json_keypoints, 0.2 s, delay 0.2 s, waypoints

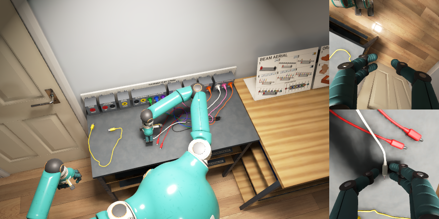R 385 -142 28, -3 4 -100, -88 47 5, 21, tips 0 -19 146, 12 19 147, -12 19 147. L 381 329 147, 0 -1 -100, 1 100 -1, 28, tips 0 23 145, 12 -22 146, -12 -22 146. Base. Camera -154 212 1384, 39 -35 -85, -64 -77 2
{"right": {"points": [388.6, -147.0, 147.5, 403.0, -151.7, 26.7, 366.9, -132.7, 28.5], "thumb": [0.0, -19.2, 145.5], "index": [11.5, 18.8, 146.6], "middle": [-11.5, 18.7, 146.7]}, "left": {"points": [380.8, 330.4, 267.0, 381.5, 353.0, 146.8, 381.1, 305.3, 147.3], "thumb": [0.0, 23.1, 145.4], "index": [11.5, -21.8, 146.3], "middle": [-11.5, -21.5, 146.2]}, "base": [0.0, 0.0, 0.000]}

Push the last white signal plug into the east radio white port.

{"right": {"points": [388.3, -147.9, 136.1, 402.8, -151.9, 15.3, 366.7, -132.7, 17.3], "thumb": [0.0, -19.2, 145.6], "index": [11.5, 19.5, 146.5], "middle": [-11.5, 18.6, 147.3]}, "left": {"points": [380.7, 330.4, 267.0, 381.3, 353.3, 146.7, 381.0, 305.1, 147.2], "thumb": [0.0, 23.5, 145.0], "index": [11.5, -22.4, 146.5], "middle": [-11.5, -22.3, 146.3]}, "base": [-0.2, -0.4, 0.000]}
